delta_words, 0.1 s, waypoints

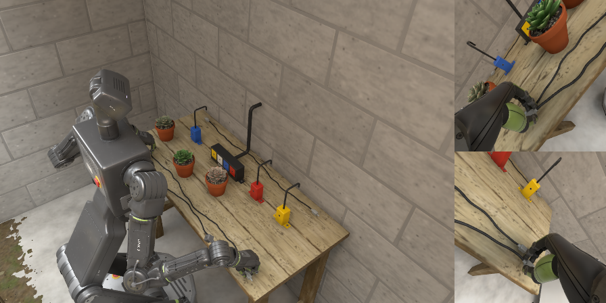R 83 1239 759, 11 98 -13, 81 -1 59, 8, tips 15 35 124, 24 58 126, 6 60 125, -10 40 58, -21 39 53. L -387 1239 1419, -12 99 9, -93 -8 -36, 8, tips 15 -35 124, 25 -57 126, 7 -59 126, -10 -40 60, -21 -39 55. Base. Camera 1276, 1 65 76, 100 -1 0

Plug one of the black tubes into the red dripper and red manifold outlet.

R left 2 up 8 away 3 tipaway 0 close 8t501514495i498491497m499492497r500500498l500501499 L right 6 up 9 away 4 tipaway 0 close 8t502485495i498508497m499508497r500499497l500500498 B501500500
